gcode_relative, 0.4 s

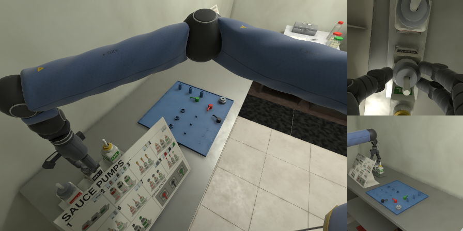R 902 91 143, 1 -1 -100, 100 5 1, 38, tips 0 -31 176, 15 30 178, -15 30 178. Base. Camera 479 161 729, 35 -58 -74, -85 -52 1

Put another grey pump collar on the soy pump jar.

G91 G1 X0.2 Y0.4 Z0.0 A0.1 B0.0 C-0.2 S43.5
M100 (thumb) 0.0 -14.1 3.2
M100 (index) 0.0 12.3 2.3
M100 (middle) 0.0 12.9 2.2
